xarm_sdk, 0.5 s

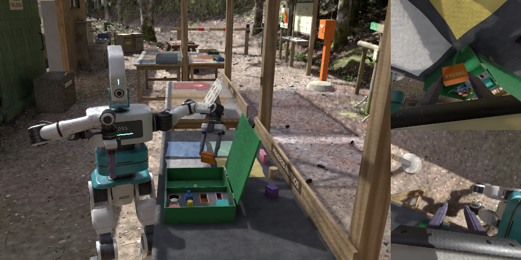R 397 -90 197, 0 -1 -100, -100 0 0, 51. L 229 435 149, 45 -36 -82, 74 67 11, 76. Base. Camera 1885 -217 903, -89 31 -33, 33 94 1
right.set_servo_cartesian([397.0, -89.8, 196.7, 179.9, -0.4, -89.9])
right.set_gripper_position(341)
left.set_servo_cartesian([229.4, 435.0, 148.8, 172.4, 34.3, 127.8])
left.set_gripper_position(505)
base.move(0.0, 0.0, 0.0)

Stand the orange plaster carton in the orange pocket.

right.set_servo_cartesian([397.0, -89.6, 197.0, 179.9, -0.3, -89.9])
left.set_servo_cartesian([331.9, 393.8, 147.6, 172.5, 34.9, 143.4])
left.set_gripper_position(492)
